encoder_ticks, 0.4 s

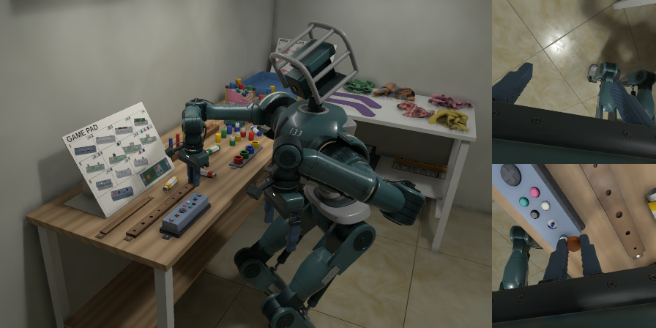R joints 85 34 -77 110 -90 101 53, 409 -108 97, -1 -1 -100, 38 -93 0, 18. L joints 149 80 -122 105 -74 113 -155, 352 432 237, 0 0 -100, 0 -100 0, 110. Torso joints 254. Base. Camera 775 1193 838, -35 -82 -44, -93 37 5
3013,2436,1169,3299,1022,3200,2655,18,3741,2959,659,3240,1205,3331,287,110,254,0,0,2048

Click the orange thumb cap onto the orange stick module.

3039,2247,1150,3051,991,3189,2461,0,3741,2959,659,3240,1206,3331,286,110,254,0,0,2048
